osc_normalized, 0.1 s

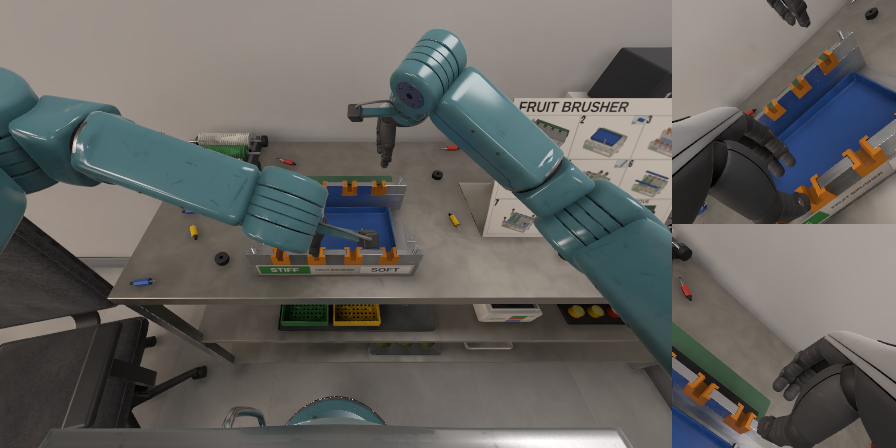R 584 -100 1033, 0 0 -100, 100 -3 0, 30, tips 15 24 125, 21 69 126, 4 70 125. L 409 37 978, -1 0 -100, -100 -4 1, 30, tips 15 -24 125, 21 -69 126, 4 -69 126. Base. Head 0 52. Camera 142 0 1360, 62 0 -78, 0 -100 0

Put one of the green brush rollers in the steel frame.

[0.000, 0.000, 0.000, 0.000, 0.000, 0.000, 0.37, 0.000, 0.000, 0.000, 0.000, 0.000, 0.000, 0.000, 0.000, 0.000, 0.006, 0.001, 0.010, 0.000, 0.000, 0.000, 0.36, 0.000, 0.000, 0.000, 0.000, 0.000, 0.000, 0.000, 0.000, 0.000, 0.000, 0.000, 0.000, 0.000, 0.000]
